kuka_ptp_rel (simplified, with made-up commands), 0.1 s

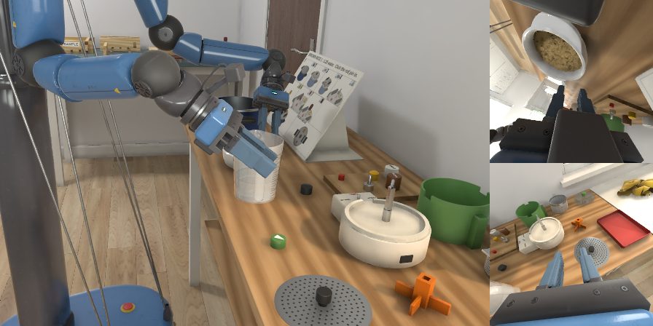R joints 34 -12 113 30 -55 142, 490 -384 214, 81 -5 -59, -6 -100 0, 32. L joints 9 15 69 39 -93 99, 510 140 100, -3 -64 -76, 94 24 -24, 28. Torso joints 839. Base. Camera 464 -1072 488, -1 93 -37, 100 3 5

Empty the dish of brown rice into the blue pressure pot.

L: PTP_REL {A1 0.02, A2 0.64, A3 -2.43, A4 -0.07, A5 1.18, A6 -1.32}
